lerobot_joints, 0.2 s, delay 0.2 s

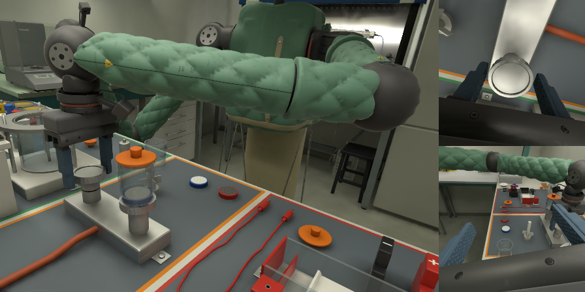R joints 24 28 12 126 -72 85 -42, 608 -259 289, 16 98 -13, 96 -12 26, 110. L joints 84 19 -82 83 83 -94 -28, 855 -53 86, 0 0 -100, 100 -4 0, 66. Torso joints 629. Camera 1156 371 333, -83 -44 -35, -49 87 7
{"right_j1.pos": 24.0, "right_j2.pos": 28.1, "right_j3.pos": 12.4, "right_j4.pos": 126.2, "right_j5.pos": -72.2, "right_j6.pos": 85.1, "right_j7.pos": -42.4, "right_grip.pos": 100, "left_j1.pos": 83.6, "left_j2.pos": 18.6, "left_j3.pos": -82.4, "left_j4.pos": 83.3, "left_j5.pos": 82.8, "left_j6.pos": -94.4, "left_j7.pos": -28.4, "left_grip.pos": 60, "t1.pos": 628.7}

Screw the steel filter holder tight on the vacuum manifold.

{"right_j1.pos": 24.1, "right_j2.pos": 28.1, "right_j3.pos": 12.4, "right_j4.pos": 126.2, "right_j5.pos": -72.2, "right_j6.pos": 85.1, "right_j7.pos": -42.3, "right_grip.pos": 100, "left_j1.pos": 82.0, "left_j2.pos": 18.3, "left_j3.pos": -79.9, "left_j4.pos": 83.2, "left_j5.pos": 81.0, "left_j6.pos": -96.3, "left_j7.pos": 23.4, "left_grip.pos": 60, "t1.pos": 628.2}
